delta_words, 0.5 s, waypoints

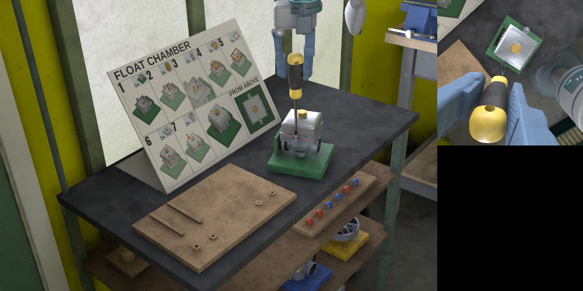R 145 487 1070, 0 100 1, 99 0 -13, 32. Base. Camera 745, -3 52 85, 100 7 0

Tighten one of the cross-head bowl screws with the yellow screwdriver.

R left 14 down 1 near 11 cw 63 close 32 B500499500
